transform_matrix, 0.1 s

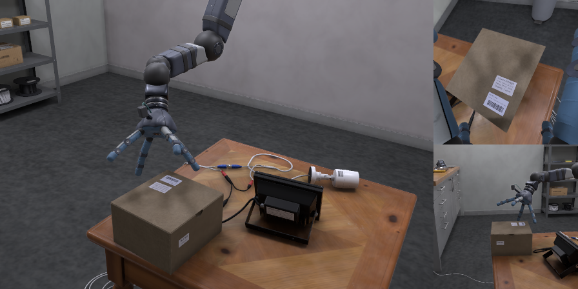R 516 61 163, 55 40 -73, -25 -75 -61, 150, tips 0 -113 127, 115 0 129, 0 112 130, -115 0 129. Camera 1224 639 678, -78 -45 -44, -52 86 4
matrix: 0.797 -0.252 0.549 0.516 -0.517 -0.755 0.404 0.061 0.312 -0.606 -0.732 0.163; gripper: 0.150; thumb: 0.000 -0.113 0.127; index: 0.115 0.000 0.129; middle: 0.000 0.112 0.130; ring: -0.115 0.000 0.129

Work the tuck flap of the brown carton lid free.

matrix: 0.790 -0.261 0.555 0.516 -0.507 -0.786 0.354 0.071 0.344 -0.561 -0.753 0.164; thumb: 0.000 -0.114 0.127; middle: 0.000 0.114 0.129
